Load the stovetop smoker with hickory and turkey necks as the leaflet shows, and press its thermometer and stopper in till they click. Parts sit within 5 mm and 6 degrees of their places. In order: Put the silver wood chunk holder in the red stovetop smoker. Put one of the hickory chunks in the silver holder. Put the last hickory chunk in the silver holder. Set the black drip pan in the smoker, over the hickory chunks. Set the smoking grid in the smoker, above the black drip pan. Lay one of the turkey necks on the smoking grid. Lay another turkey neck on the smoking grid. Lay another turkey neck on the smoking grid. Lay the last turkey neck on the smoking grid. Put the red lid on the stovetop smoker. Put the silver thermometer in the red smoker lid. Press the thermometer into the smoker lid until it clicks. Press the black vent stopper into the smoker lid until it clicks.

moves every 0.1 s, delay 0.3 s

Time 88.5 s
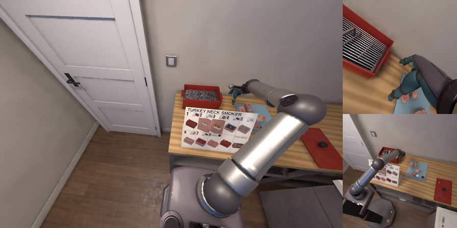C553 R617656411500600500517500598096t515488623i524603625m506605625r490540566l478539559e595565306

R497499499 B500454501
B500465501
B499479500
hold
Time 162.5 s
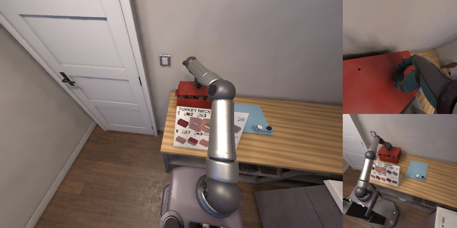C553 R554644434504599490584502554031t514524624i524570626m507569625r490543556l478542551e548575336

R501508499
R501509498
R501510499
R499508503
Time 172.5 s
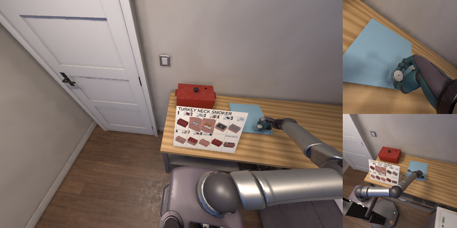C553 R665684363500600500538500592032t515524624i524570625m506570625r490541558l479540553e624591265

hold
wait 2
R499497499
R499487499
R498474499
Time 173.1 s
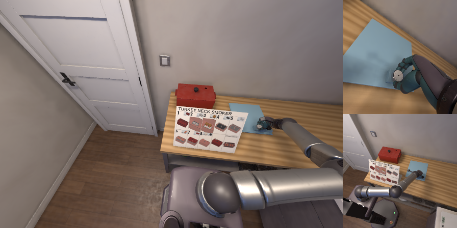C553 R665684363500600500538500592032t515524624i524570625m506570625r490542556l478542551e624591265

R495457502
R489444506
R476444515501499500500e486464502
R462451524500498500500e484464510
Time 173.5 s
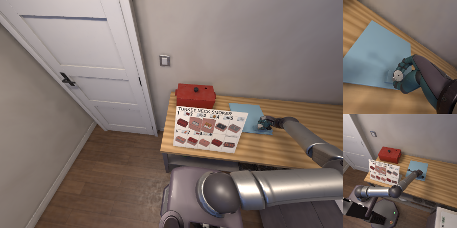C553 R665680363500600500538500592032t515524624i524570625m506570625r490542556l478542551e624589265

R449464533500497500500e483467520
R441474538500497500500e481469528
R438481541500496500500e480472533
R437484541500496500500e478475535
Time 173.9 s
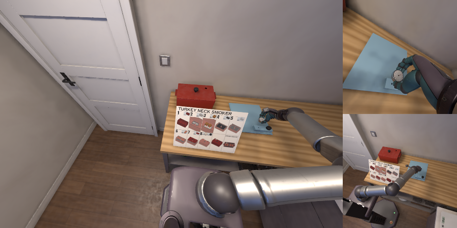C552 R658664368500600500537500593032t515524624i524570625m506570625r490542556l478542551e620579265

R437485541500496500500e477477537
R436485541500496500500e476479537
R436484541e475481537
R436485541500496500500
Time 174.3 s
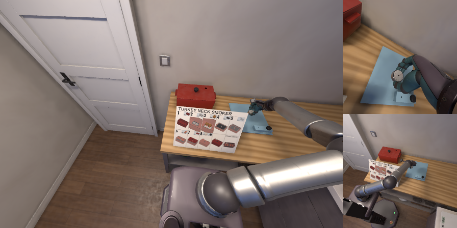C553 R640658380500600500534500594032t515524624i524570625m506570625r490542556l478542551e614570274

R436485541
R437485541501496500500
R436485542501496500500
R436485542501496500500e473496537
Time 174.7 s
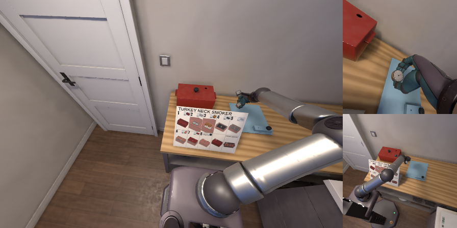C553 R621654393500600500530500595032t515524624i524570625m506570625r490542556l478542551e607564285

R437485542500496500500e473499537
R437485541500497500500e473502537
R437485541500497500500e472504537
R436485541500497500500e472507537
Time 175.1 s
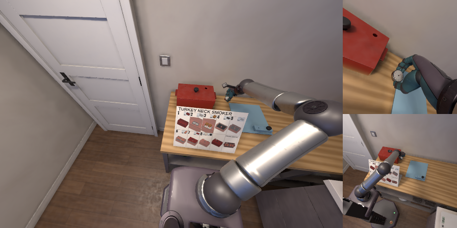C553 R603650406500600501526500596031t515524624i524570625m506570625r490542556l478542551e599561296

R437485541501496500500
R437485541501496500500
R437485541501496500500
R437486541500496500500
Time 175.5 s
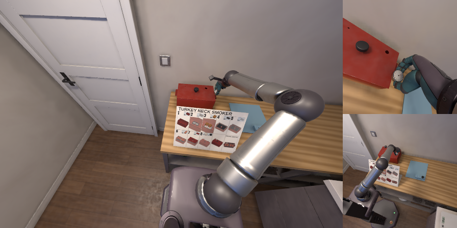C553 R584645419500600500523500597031t515524624i524570625m506570625r490542556l478542551e591562307

R437488541500496500500e463523540
R437492541e460527540
R437501541501497500500e458533541
R439510540501497500500
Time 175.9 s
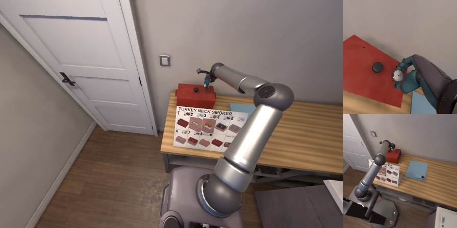C553 R565641432500600500519500598031t515524624i524570625m506570625r490542556l478542551e581565318

R442519538501496500500
R447524534
R455523528500497500500t504529490m500487496r500501499
R465519521
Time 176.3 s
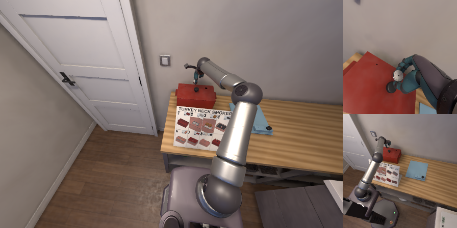C553 R546641445500600500516500599031t515524624i524570625m506570625r490542556l478542551e569574330

R478512513
hold
hold
R500500499501500500500
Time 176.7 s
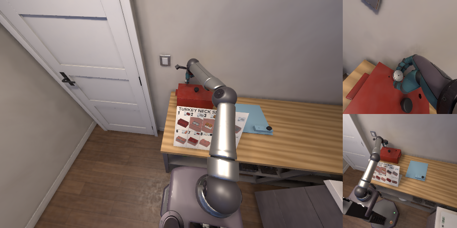C553 R533648454500600500513500599032t516524624i524570625m506570625r490543556l478542551e556586339

hold
hold
hold
R503500498500499500500
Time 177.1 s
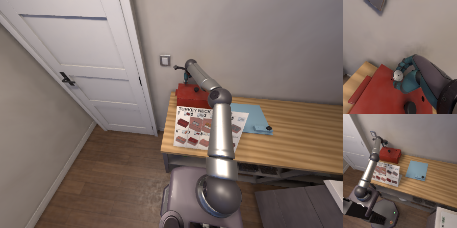C553 R531650455500600500512500599032t516524624i524570625m506570625r490543556l478542551e553589341

R505502497499499500500
R504505496
R503508497
R502511497
R502514498
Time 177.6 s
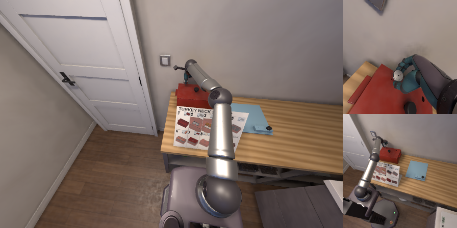C553 R531650455500600500512500599032t516524624i524570625m506570625r490543556l478542551e553589341

R501515498
R501514498
hold
R501505498
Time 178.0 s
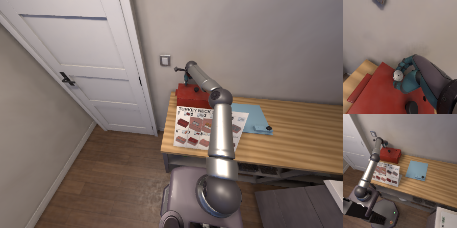C553 R532653455500600500512500599032t516524624i524570625m506570625r490543556l478542551e554590341

hold
hold
hold
R500509498
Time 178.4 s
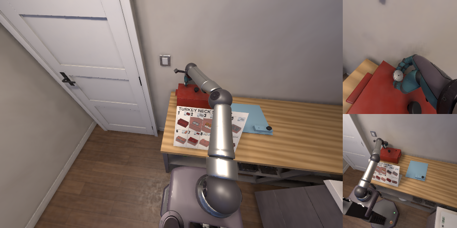C553 R532656455500600500512500599031t516524624i524570625m506570625r490543556l478542551e554591342

R500515498
R500519498
R500521498
R500520498
R500522498
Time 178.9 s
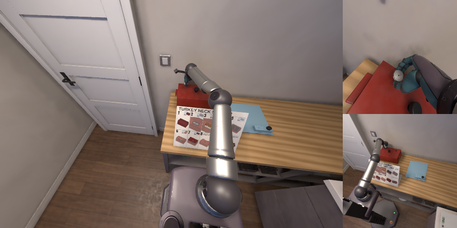C553 R532657455500600500512500599031t516524624i524570625m506570625r490543556l478542551e554591342

R500522498t502529490i498484496m499486495
hold
hold
hold
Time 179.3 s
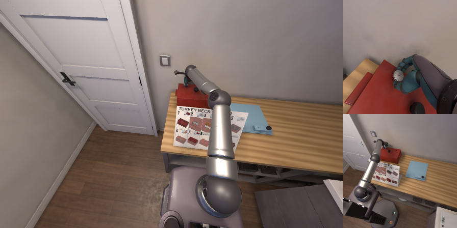C552 R532659456500600501512499599031t516523624i524570625m506569624r490543556l478542551e553593343

R500519497
R500522497
R500524497
R500526497
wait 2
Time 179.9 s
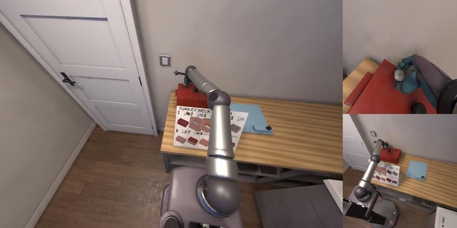C552 R532660456499600501512499599031t515523623i525570625m505568624r490543556l478542551e553594344

hold
R499529498
R499531498
R499533498
R500535498
hold
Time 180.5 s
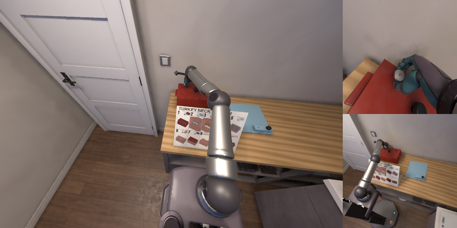C552 R532660457499600502512499599031t515523623i525570625m505568624r490543556l478542551e553594344

hold
R499535497
hold
hold
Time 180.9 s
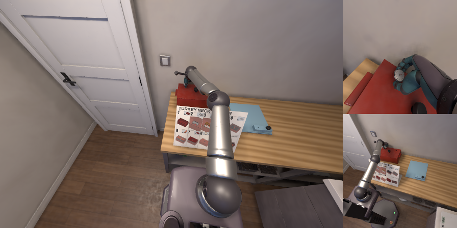C552 R532660457499600502512498599031t515523623i525570625m505568624r490543556l478542551e553595345

hold
R499524497e503506501
R499514497e504502500
R499506497
R500500497
R500499497
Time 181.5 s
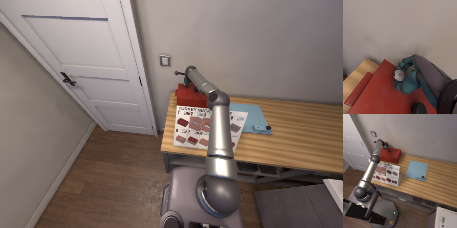C552 R532660457499600501512499599031t515523623i525570625m505568624r490543556l478542551e553595345

R500499497
R500499497
hold
hold
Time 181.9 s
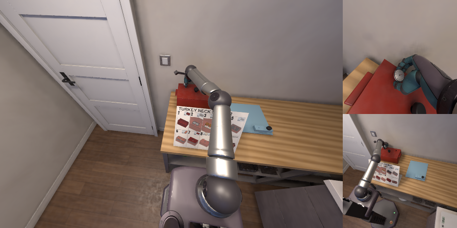C553 R532659455500600500512500599031t515523623i525570625m505568624r490543556l478542551e554593342

Rt501515497i499491498m500493498
Rt500499500i499500500m500499500
Rt500498500i500502500m500502500
Rt500496500i500504500m500504500
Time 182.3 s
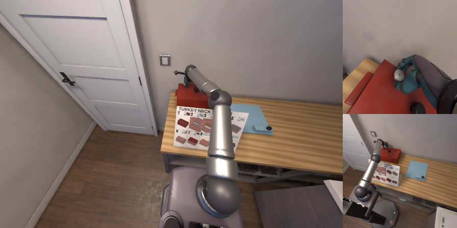C553 R532659455500600500512500599031t515523623i525570625m505568624r490543556l478542551e554593342

Rt500494500i500507500m500508500r500499502l500499502
Rt500494501i499507500m501509501r500498506l500499504
Ri499507500m501506501r500498506l500499503
Rt500499501i499504500m501502500r500497504l501499505
R500495498i499501500r500500504
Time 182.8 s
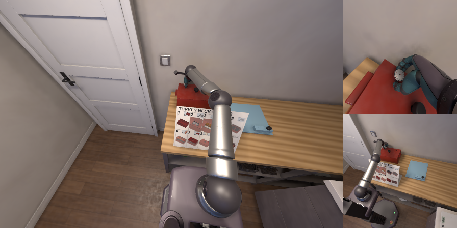C553 R532659455500600500512500599040t515519623i525574625m505573625r490542556l478541551e554593342

R499488498i500498500l501499504
R499480497r500501503
R499476497r500500502
R500479498l500500501
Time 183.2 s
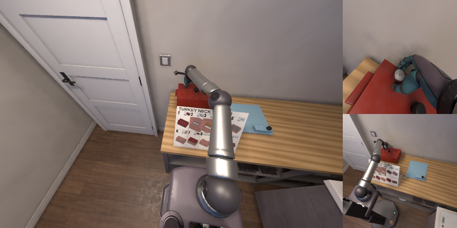C553 R532659455500600500512500599049t515515624i524581625m506578625r490539562l479540557e554593342

Rr500500501
R501493499
hold
Rt500505500i500495500m500496500
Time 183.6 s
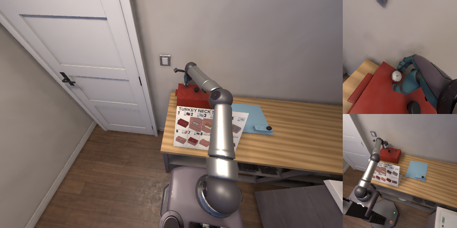C553 R531653454500600500512500599048t515515625i524578625m506578625r490540565l479539559e554590341

hold
Rt500505500i500495500m500496500
Rt500505500i500495500m500496500
Rt500504500i500495500m500496500
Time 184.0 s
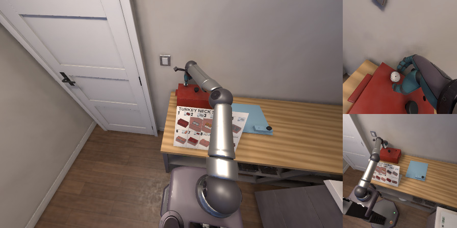C553 R531652454500600500512500599047t515516625i524578625m506578625r490540566l479539560e554589341

Rt500505500i500495500m500496500
Rt500505500i500495500m500496500
Rt500505500i500495500m500496500
Rt500505500i500495500m500496500
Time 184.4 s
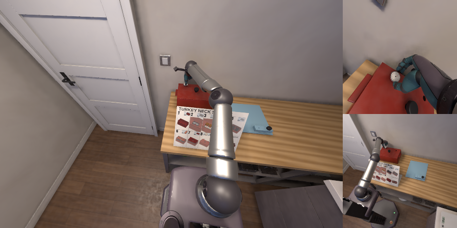C553 R531652454500600500512500599034t515522625i524571625m506572625r490540566l479539560e554589341

Rt500505500i500495500m500496500
Rt500505500i500495500m500496500
Rt500505500i500495500m500496500
Rt500505500i500495500m500496500
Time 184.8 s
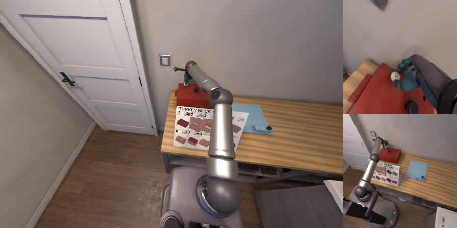C553 R531652454500600500512500599023t515528625i524565625m506567625r490540566l479539560e554589341

Rt500505500i500495500m500496501
Rt500505500i500494500m500496501
Rt500505500i500494500m500495500
Rt500505500i500494500m500494500
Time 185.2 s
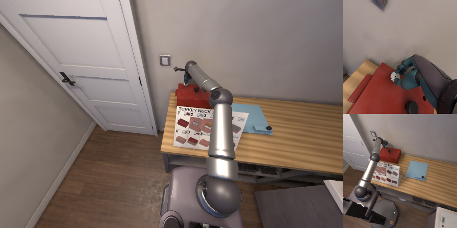C553 R531652454500600500512500599012t515534625i524559626m506563625r490540566l479539560e554589341

Rt500505500m500494500
Rm500494500
Rt500504499i499498499m500498499
Rt501511496i498495498m500496497r500500499l500500499
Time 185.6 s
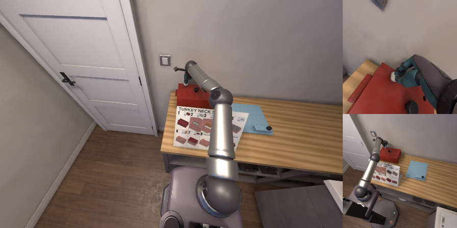C553 R531652454500600500512500599000t515539625i524552626m506557626r490540566l479539560e554589341

Rt501516494i498493497m500494496r500500497l500500497
Rl501500497
Rt501505499i499497499m500499500r500500497l501501497
Rt501503499i499498499r500500497l501501498
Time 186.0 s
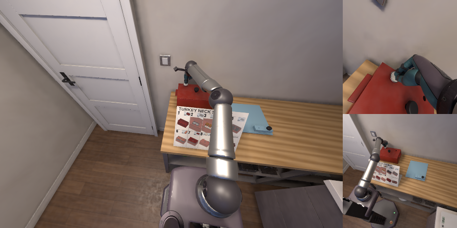C553 R531652454500600500512500599000t515543625i524551626m506552625r490540566l479539560e554589341

Rl500500498
R501499498t500503499m499500500r500501498l500500498
R502499497t500504498m500499499l500500499
hold
hold
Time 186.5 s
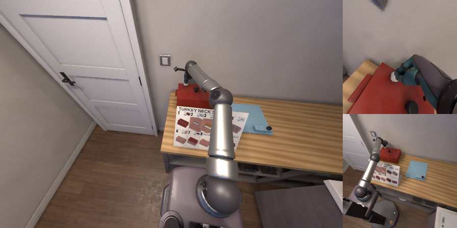C553 R531652454500600500512500599000t515544624i524551626m506552625r490540561l479540555e554589341

R502499498
hold
hold
R501504498
R501508498
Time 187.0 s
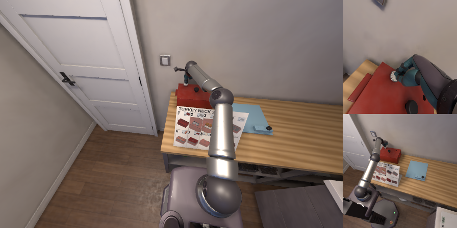C553 R532652454500600500512500599000t515543624i524551626m506553625r490541560l479540554e554589341

R501513498
R501514499
R501514499
R501517499t502514495i498493497m499494497l500500501
R501519499t503524490i497488495m499490495l500500499
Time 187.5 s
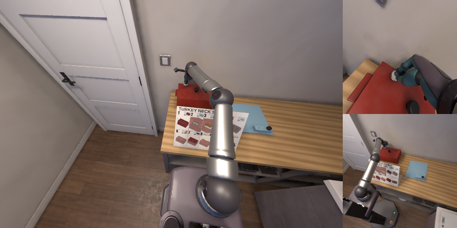C553 R532654454500600500512500599000t515543624i524551626m506553625r490541560l479540554e555590341

R501521499t504528487i496486494m499488494r500501498l500501498
R502521499
Ri496489495m499491495r500501497l500501498
Rt502520491i496491496m498493497
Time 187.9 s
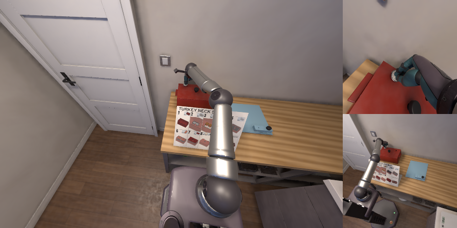C552 R531655455499600501512499599000t515543624i524550625m506550624r490541560l478540555e554591343

Rt501519492i497492497m497494497
hold
Rt502520491i497491496m499493496
R501515499
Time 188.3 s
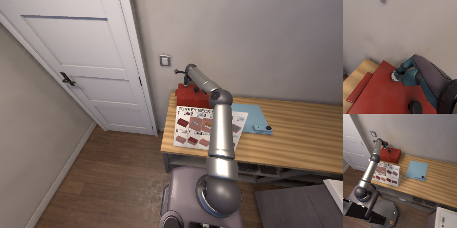C552 R532656455499600501512499599000t516545624i525549625m508550624r490542557l478541552e554591343

R501511499t502519491
R501506499
R501499499t503520491
R502493499t503521490
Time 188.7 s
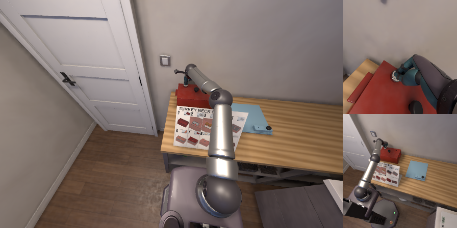C552 R531656455499600501512499599000t515545624i524549625m506549624r490542557l478541552e554591343

R502488499m499493496
R502484498t503522490i496490495
R500485497t502522489i496488494m499492495
Rt503523489
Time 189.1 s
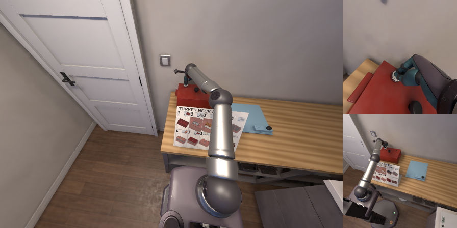C553 R531656454500600500511500599000t515546624i524549625m507549624r490542557l478541552e554591342

Rt503524488i496486494m498491495r499501499
Ri496487494l500500499
Rt503524488i496486494m499491495
Rt504520490i499486494m502493496r500501498l500501499
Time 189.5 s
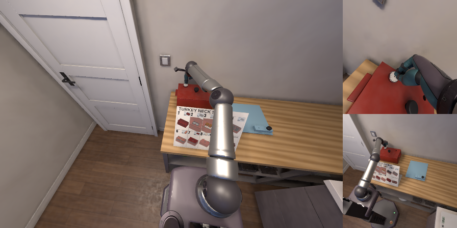C553 R532652454500600500512500599000t516547623i524550625m507549623r490542557l478541552e554589341

R502497498t502513493i498491496m501496498l500501499
R505489496t499502497i500498498m499504500r500499501l501500501
R511480493t498480501i500515501m500519502r500499504l501499503
R526477483t498466502i501530502m499526503r500498507l501497508e527478487
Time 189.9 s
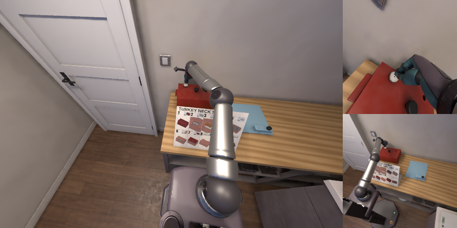C553 R532652454500600500512500599000t516550622i523552626m506549623r489543556l478542551e554589341

R542480473t498465502i501525501m500527503r500498509l501498505e542471479
R557488465t500478501i499516500m500515501l500499503e553468472
R564495460i499504499m501507500r500499503l500500502e556470467
R566501459t501498500i499501499r500500501
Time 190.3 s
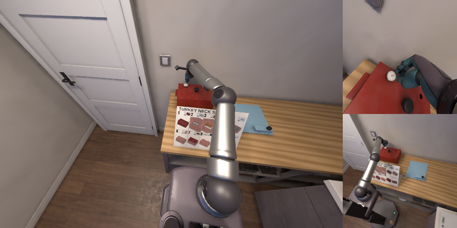C553 R534648453500600500512500599013t514536623i525564627m505564625r490542559l478541554e557585339

R566505458r500500501l501499502
R566508458t500501500m501500499l501500501
R566509458t501501501i499499500m501499500l501500501
R566511458m501499500e542491464
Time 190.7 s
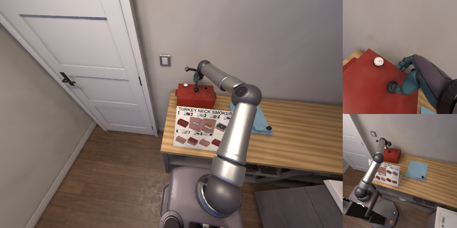C553 R551645442500600500512500599050t514514624i525579626m505579626r490540565l478539558e573575330

R566511458m500499500e541495463
R566512458500501500500e540499463
R566511459e538501462
R565511459e537504462
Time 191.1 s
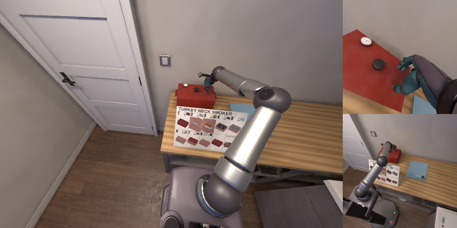C553 R571648430500600500512500599049t515515624i524578626m506579626r490540566l479539559e586570319

R565511459e536507462
R565512459e535510461
R565512459e534514461
R566512458e533517461
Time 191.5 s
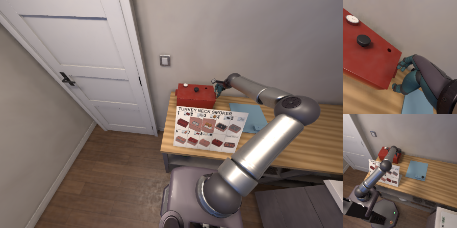C553 R591652418500600500512500599048t515515625i524578626m506578625r490540566l479539559e598569307

R565512458e532520460
R565511458
R565511459
R565511459
